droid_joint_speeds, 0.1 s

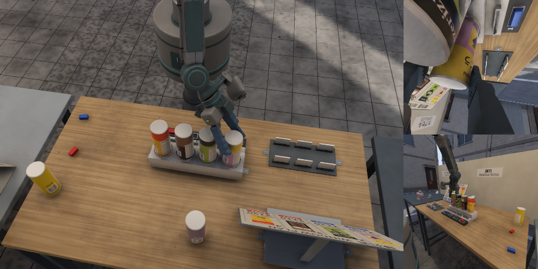R joints -12 39 110 80 34 -128, 591 253 173, 22 60 -77, -93 36 1, 71. Torso joints 313. Base. Camera 1201 236 1017, -57 -10 -81, -16 99 -1

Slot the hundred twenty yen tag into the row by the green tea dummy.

[0.14, -0.26, 0.14, -0.27, 0.10, 0.19, 0.21, 0.000, 0.000, 0.000, 0.00]
